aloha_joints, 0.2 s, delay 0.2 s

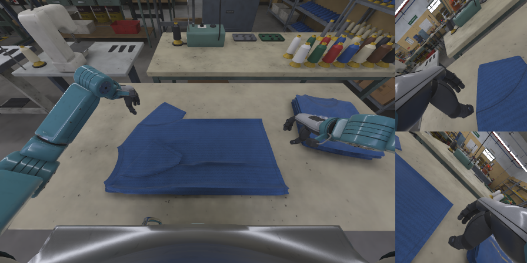R joints -28 97 12 130 35 -45 71, 438 -361 108, 8 0 -100, 100 0 8, 44, tips 15 17 124, 21 77 125, 4 76 125. L joints 49 38 -31 99 33 -84 37, 584 279 114, -2 -4 -100, -99 -11 2, 45, tips 15 -17 124, 21 -77 125, 4 -77 125. Torso joints 287. Base. Head 0 54. Camera 149 0 532, 58 0 -81, 0 -100 0
[0.850, 0.661, -0.542, 1.728, 0.580, -1.468, 0.638, 0.47, 0.015, -0.017, 0.124, 0.021, -0.077, 0.125, 0.004, -0.077, 0.125, -0.484, 1.698, 0.204, 2.277, 0.612, -0.779, 1.246, 0.46, 0.015, 0.017, 0.124, 0.021, 0.077, 0.125, 0.004, 0.076, 0.125, 0.287, 0.000, 0.000, 0.000, 0.000, 0.948]

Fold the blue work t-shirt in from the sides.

[0.970, 0.596, -0.623, 1.690, 0.593, -1.495, 0.589, 0.47, 0.015, -0.017, 0.124, 0.021, -0.077, 0.125, 0.004, -0.076, 0.125, -0.480, 1.696, 0.203, 2.277, 0.615, -0.780, 1.242, 0.47, 0.015, 0.017, 0.124, 0.021, 0.077, 0.125, 0.004, 0.076, 0.125, 0.286, 0.000, 0.000, 0.000, -0.002, 0.948]
